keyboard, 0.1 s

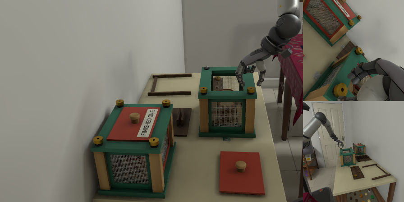R 275 465 1025, 0 100 0, -96 0 28, 34, tips 12 16 104, 20 63 105, 5 63 105, -8 34 55. Base. Camera 661, -4 44 90, 100 9 0

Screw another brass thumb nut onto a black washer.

> a3 r4 w14 q4
